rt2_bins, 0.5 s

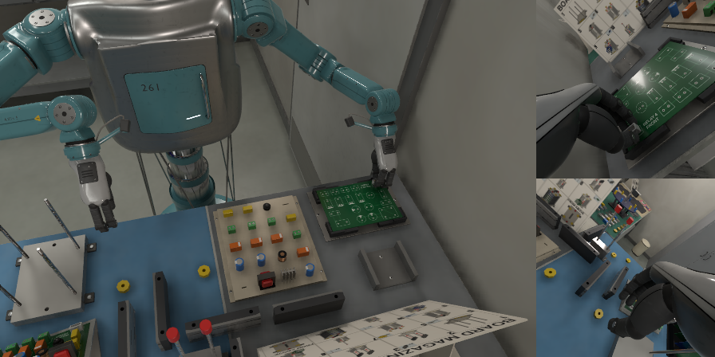R 445 -157 198, 0 0 -100, 100 0 0, 34, tips 15 23 124, 21 71 125, 4 71 125. L 360 529 30, 0 0 -100, -100 -1 0, 7, tips 15 -35 124, 24 -58 125, 7 -58 125. Base. Camera 1000 47 892, -63 16 -76, 23 97 1

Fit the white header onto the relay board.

0 128 128 128 128 128 128 166 128 128 128 128 128 128 128 128 128 128 128 125 128 128 128 233 127 138 131 129 123 130 128 122 130 128 128 128
